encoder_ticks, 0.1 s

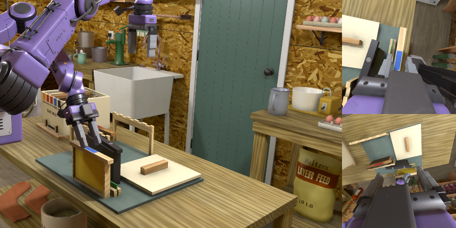R joints 140 -9 22 46 30 -115 60, 583 -71 1302, 0 0 -100, 0 -100 0, 94. L joints 119 13 56 117 -69 -26 12, 366 -105 1029, 3 -54 -84, -100 -5 0, 39. Torso joints 844. Base. Camera -266 -1157 1464, 65 71 -26, 74 -67 5
3642,1951,2304,2575,2389,741,2733,94,3406,2198,2687,3377,1258,1750,2180,39,844,0,0,2048

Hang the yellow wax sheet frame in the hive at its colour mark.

3642,1951,2304,2575,2389,741,2733,94,3399,2178,2664,3371,1224,1781,2194,39,844,0,0,2048
